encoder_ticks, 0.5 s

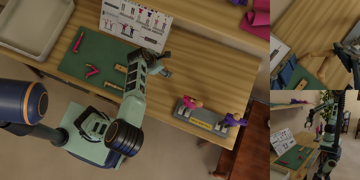R joints 109 31 106 134 110 -49 77, 418 -191 317, 38 -33 -86, -63 -78 3, 87. Torso joints 380. Base. Camera -48 -233 1481, 25 10 -96, 39 -92 0
3287,2398,3251,3574,3302,1487,2928,87,380,0,0,2048

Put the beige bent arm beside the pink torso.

3449,2467,3175,3565,3007,1628,2956,78,380,0,0,2048
